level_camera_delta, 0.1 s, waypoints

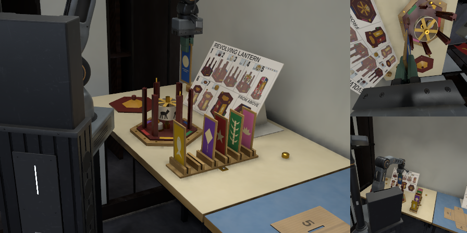R 48 339 1498, 0 100 1, -87 1 -50, 3. Base. Camera 1449, 1 37 93, 100 -2 0

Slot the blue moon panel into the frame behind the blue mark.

R500505499500500500497 B499500500
